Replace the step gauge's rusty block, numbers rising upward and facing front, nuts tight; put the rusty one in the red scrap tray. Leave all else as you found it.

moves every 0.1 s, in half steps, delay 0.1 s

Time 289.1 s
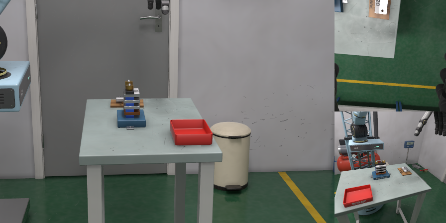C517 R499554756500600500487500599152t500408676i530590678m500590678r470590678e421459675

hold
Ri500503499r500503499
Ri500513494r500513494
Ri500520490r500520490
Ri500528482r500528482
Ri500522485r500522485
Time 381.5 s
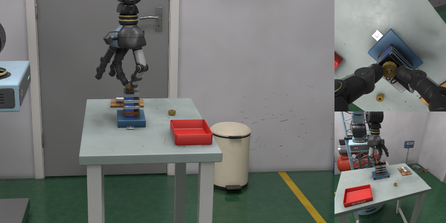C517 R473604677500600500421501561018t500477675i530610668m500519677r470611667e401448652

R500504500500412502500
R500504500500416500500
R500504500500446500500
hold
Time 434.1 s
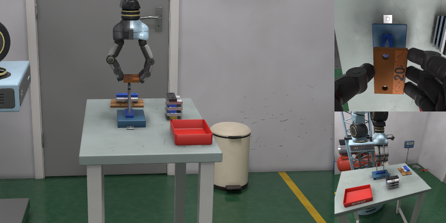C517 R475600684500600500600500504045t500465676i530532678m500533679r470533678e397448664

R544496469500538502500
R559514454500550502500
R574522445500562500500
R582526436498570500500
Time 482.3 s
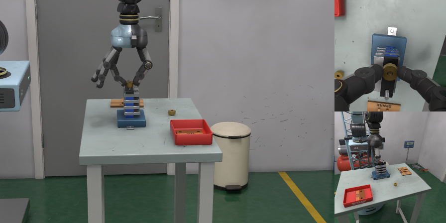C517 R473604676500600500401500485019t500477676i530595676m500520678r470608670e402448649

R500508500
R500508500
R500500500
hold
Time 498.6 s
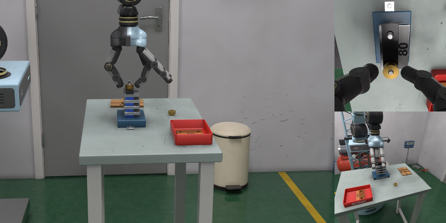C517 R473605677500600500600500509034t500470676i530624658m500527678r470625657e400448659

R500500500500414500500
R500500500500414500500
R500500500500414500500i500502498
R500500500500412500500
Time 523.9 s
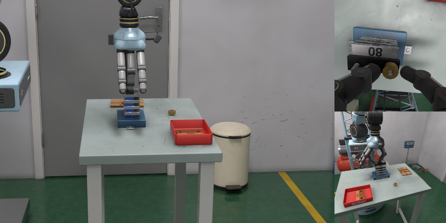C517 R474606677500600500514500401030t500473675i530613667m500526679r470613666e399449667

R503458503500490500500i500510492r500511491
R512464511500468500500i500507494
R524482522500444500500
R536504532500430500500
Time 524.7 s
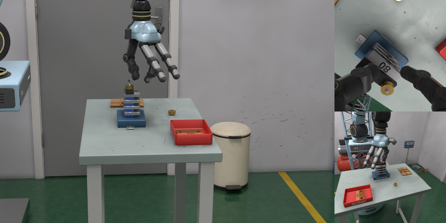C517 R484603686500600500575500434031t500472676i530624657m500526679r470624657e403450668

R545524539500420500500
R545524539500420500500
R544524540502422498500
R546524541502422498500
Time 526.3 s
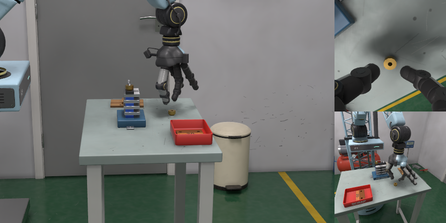C517 R507625706500600500553500585031t500472676i530624657m500526679r470625657e439468672

R505518497t500496500m500504499
R505532495
R505536497
R502534498
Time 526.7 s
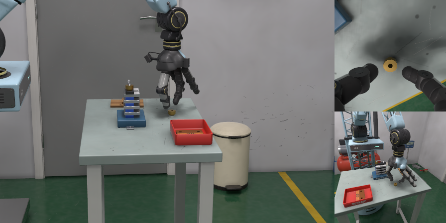C517 R508629706500600500553500585037t500469676i530624657m500529678r470625657e441470673

R500530500
R498522500
R498512500
R500502500
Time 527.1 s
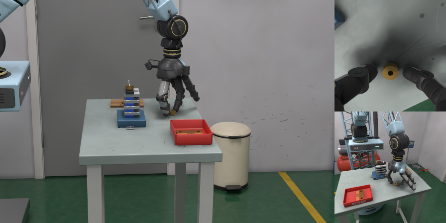C517 R508635706500600500553500585038t500468676i530624657m500530678r470625657e445474674

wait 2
Rt500502500m500498500
Rt500506500m500495500
Rt500509500m500491500
Rt500511500m500489500
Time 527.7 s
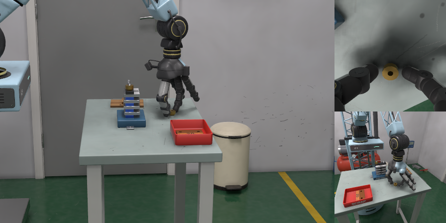C517 R508635706500600500553500585033t500471676i530624657m500527678r470625657e445474674

Rt500502499i500499501m500496499r500499500
Rt500506498i500494505m500491497r500497503
Rt500508497i500493506m500487495r500493506
Rt500509497i500492506r500492506
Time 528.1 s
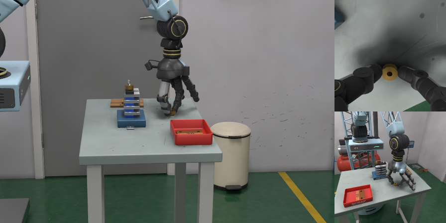C517 R508635706500600500553500585021t500476675i530622659m500521677r470623659e445474674

R500492500i500492506m500488496r500492506
R500474500500496500500i500492506r500492506
R496456499500482500500i500492505r500492505
R485448495500456500500t500508498i500492505r500492505
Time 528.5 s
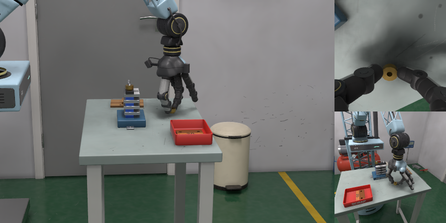C517 R508632706500600500551500586020t500477675i530612667m500520677r470613666e444473673

R474450490500434500500i500492505r500492505
R466454486500426500500i500492505r500492505
R460458485500424502500i500492505r500492505e466470458
R458460485500424502500i500492504r500493504e464470459
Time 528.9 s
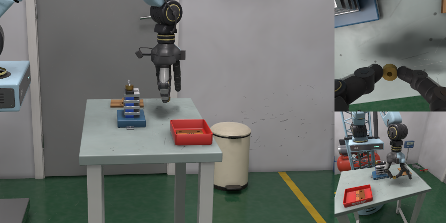C517 R502622704501600500506500600020t500477675i530603672m500520677r470603672e437466665

R456462486500424502500
R458460485500424500500
R458460485500424500500i500497501r500498501
R456460484500426502500
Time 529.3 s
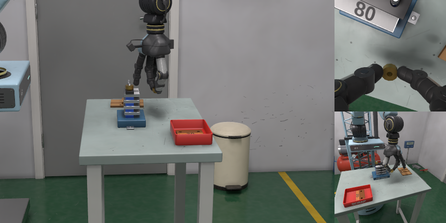C517 R493613701501600500452500588020t500477675i530596676m500520677r470598675e429460656

R456462486500426502500
R458462487500424502500
R458460485500424502500
R458460485500424502500
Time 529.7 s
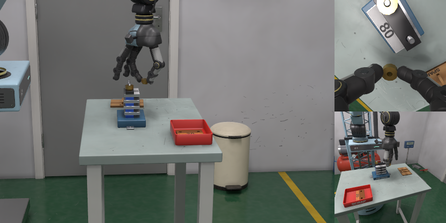C517 R484605698500600500413500549020t500477675i530594676m500520677r470597676e420454649

R458462487500426500500
R458462487500428500500
R462472488500432502500
R474492490500444502500
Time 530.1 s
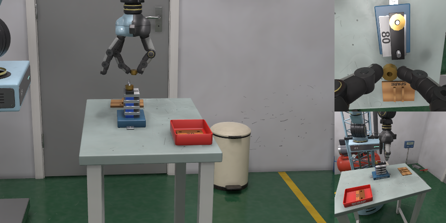C517 R475597695500600500400500497020t500477675i530594676m500520677r470597676e408450644

R485508495500460502500
R495508497500480500500
hold
hold
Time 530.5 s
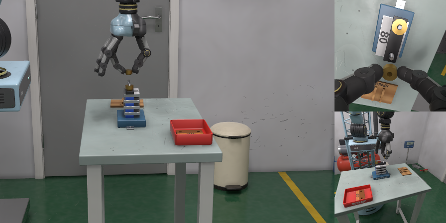C517 R472598694500600500404500473020t500477675i530594676m500520677r470597676e405449643

hold
R499506494
R501512486
R501514484
R503510486
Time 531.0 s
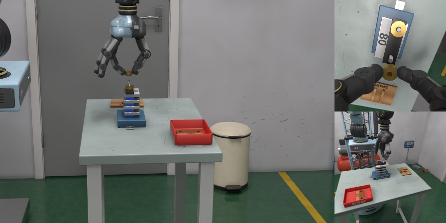C517 R472599692500600500404500473020t500477675i530594676m500520677r470597676e405449643

R502506492
hold
hold
hold
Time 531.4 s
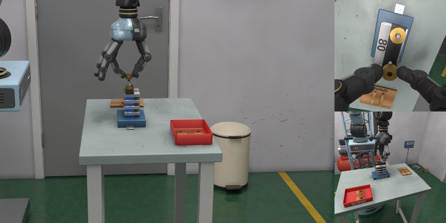C517 R472601691500600500404500473020t500477675i530594676m500520677r470597676e406449642

R500500500
R500504500
R500508500
R500510500
R498510500
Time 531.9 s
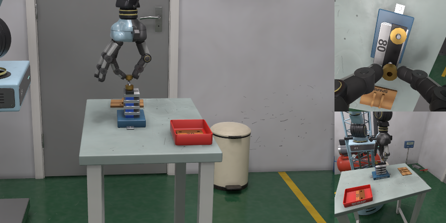C517 R472602690500600500404500473020t500477675i530594676m500520677r470597676e407450642

R498508500
R500508500
R500508500
R500510500
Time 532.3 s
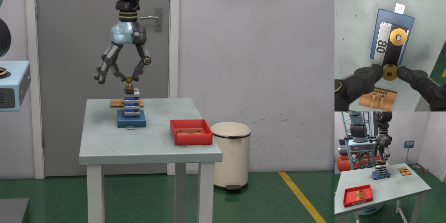C517 R472604690500600500404500473020t500477675i530594676m500520677r470597676e409450642

R500510500
R500510500
R500508500
R500498500
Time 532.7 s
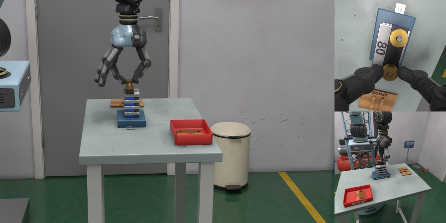C517 R472606690500600500404500473020t500477675i530594676m500520677r470597676e411451642

hold
hold
hold
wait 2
R498498500500518500500t500509497m500487496r500499500
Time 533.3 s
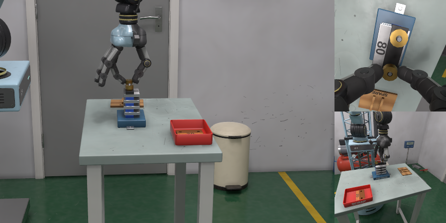C517 R472605690500600500404500473020t500477675i530594676m500520677r470597676e411451642

R498498500500540500500
R498500500500566500500
R498500500500584500500t500510496m500486495r500498500
R498500502500592500500
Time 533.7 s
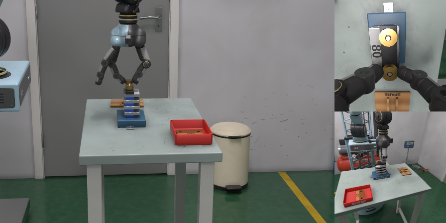C517 R472605690500600500400500508019t500478675i530594676m500520677r470596676e410450644

R498500502500592500500
R498500502500590500500
R498500502500590500500
R498500502500590500500
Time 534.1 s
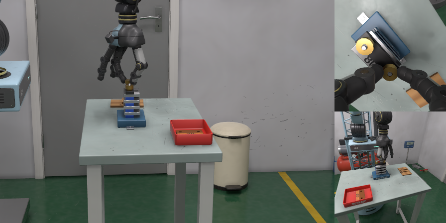C517 R472605691500600500427500568019t500478675i530594676m500520677r470594676e408450648

R498500502500590500500
R500500502500590500500
R500500502500590500500
R500498502500590500500
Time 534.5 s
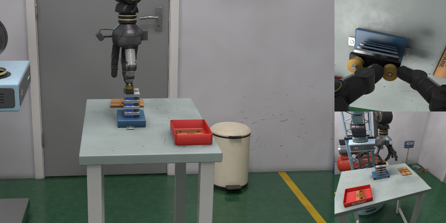C517 R471605691500600500485500599019t500478675i530594676m500520677r470594676e406449651

R500498502500588500500
R500500500500588500500
R500500500500588500500
R500500500500588500500
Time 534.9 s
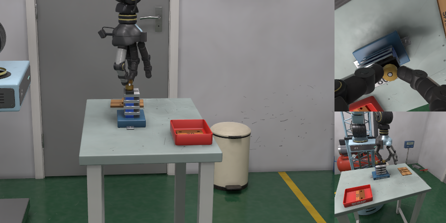C517 R472605691500600500548500588019t500478675i530594676m500520677r470594676e405449654

R502500500500586498500
R502500500500586498500
R502500500500588500500
R502500500502588500500
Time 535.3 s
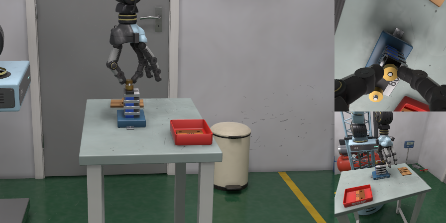C517 R472605692501600500591500542019t500478675i530594676m500520677r470594676e404449657

R502500500500588500500
R502498500500590500500
R502500500500590500500m500485495
R500500498500590500500
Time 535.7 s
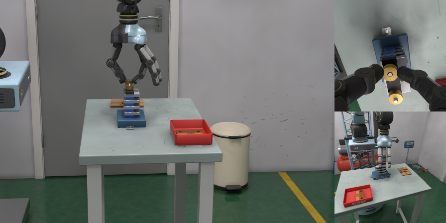C517 R472605692500600500597500478019t500478675i530594676m500520677r470594676e403449659

R500500498500590500500
R500500498500590500500t500509497
R500500498500590500500
R500500498500590500500
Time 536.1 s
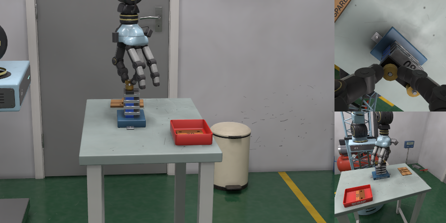C517 R473605691500600500563500423019t500478675i530594676m500520678r470594676e402449662

R500500498500590500500
R500500498500590500500
R500500498500590500500
R498500498500592500500
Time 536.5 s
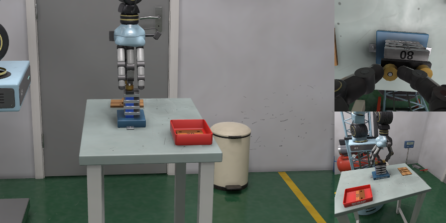C517 R473606691500600500502500400019t500478675i530594676m500520678r470594676e402449664

R498500498500592498500
R498500498500590500500
R498500498500590500500
R498500500500588500500
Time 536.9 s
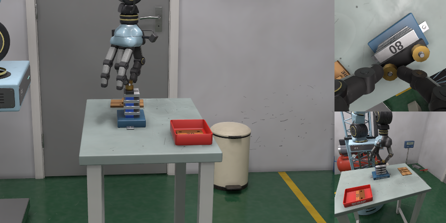C517 R473606691500600500440500420019t500478675i530594676m500520678r470594676e400449667

R498500500500564500500
R500500500500528500500
hold
Rt500507498m500489496
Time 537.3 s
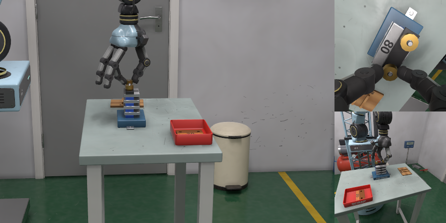C517 R473606690500600500415500448019t500478675i530594676m500520678r470594676e399449669

R500500500500500500500t500504499m500493498
R498500502t500502499m500497499
R497500503500496500500t500500499m500499500
R497500503500484500500t500500499m500501500
R498500502500470500500t500499500
R498500500500448500500m500501500
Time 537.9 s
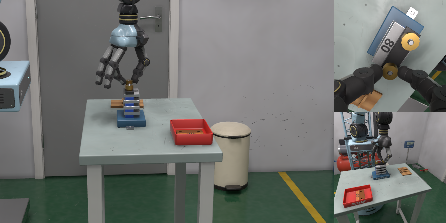C517 R472606691500600500417500444022t500476675i530594676m500521678r470594676e399449668

R500498500500426500500t500498500i500502499m500502499r500502499
R500498500500412500500t500495500i500507497m500506499r500507497
R500498500500408500500t500494500i500518490m500506499r500515492
R500498500500410500500t500496501i500520488m500504501r500521488
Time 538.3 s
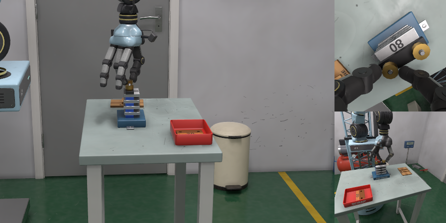C517 R472605691500600500454500411026t500474675i530596675m500524677r470596675e400449666

R500500500500410500500i500519488r500519488
R500500500500410500500i500513490r500516489
R500500500500410500500i500509493r500510492
R500498498500410500500i500504496r500506495
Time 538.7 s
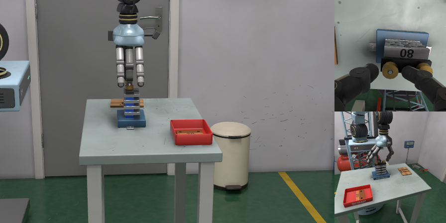C517 R472605691500600500519500402035t500470676i530620661m500528678r470618662e401449664

R500500498500412500500i500503497
R500500500500414500500i500505496
R500500500500414500500r500501499
R500500500500412500500i500505496
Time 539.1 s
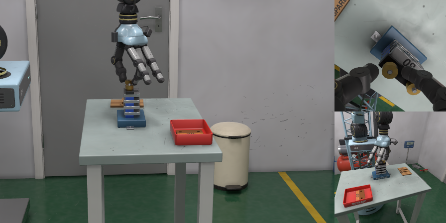C517 R472605691500600500574500433034t500470676i530619662m500528678r470624658e402449661

R498500500500412500500i500505496
R498500500500414500500i500503497
R500500500500414500500
R500500500500414500500
